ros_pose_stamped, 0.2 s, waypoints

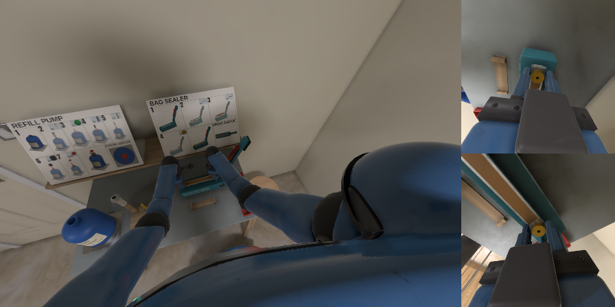R 576 -110 109, 0 0 -100, 85 -52 0, 33. L 593 100 109, 0 0 -100, 100 -8 0, 33. Base. Camera 100 -26 968, 56 -21 -80, -35 -94 0
right_pose: {position: {x: 0.5763, y: -0.1098, z: 0.1085}, orientation: {x: -0.873, y: -0.488, z: 0.002, w: 0.001}}
right_gripper: {position: 0.0332}
left_pose: {position: {x: 0.5929, y: 0.0995, z: 0.1091}, orientation: {x: 0.734, y: 0.680, z: 0.001, w: 0.002}}
left_gripper: {position: 0.0328}
base: {forward: 0.0000, left: 0.0000, turn_left: 0.000}

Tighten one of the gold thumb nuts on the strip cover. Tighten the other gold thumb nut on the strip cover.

right_pose: {position: {x: 0.5770, y: -0.1102, z: 0.1095}, orientation: {x: -0.873, y: -0.487, z: 0.002, w: 0.000}}
right_gripper: {position: 0.0162}
left_pose: {position: {x: 0.5924, y: 0.1001, z: 0.1094}, orientation: {x: 0.735, y: 0.678, z: 0.001, w: 0.002}}
left_gripper: {position: 0.0158}
base: {forward: 0.0001, left: -0.0001, turn_left: 0.000}
